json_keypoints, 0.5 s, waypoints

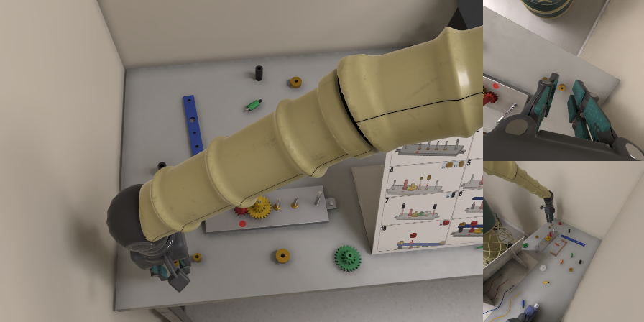R 624 301 67, -1 -2 -100, 8 100 -2, 28. Camera 392 237 829, 44 -14 -89, -34 -94 -2
{"arm": {"points": [624.4, 302.9, 187.3, 621.8, 277.0, 67.7, 625.7, 325.1, 66.9]}}

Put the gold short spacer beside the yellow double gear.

{"arm": {"points": [621.9, 302.3, 141.0, 620.5, 277.3, 21.2, 624.4, 325.4, 20.9]}}
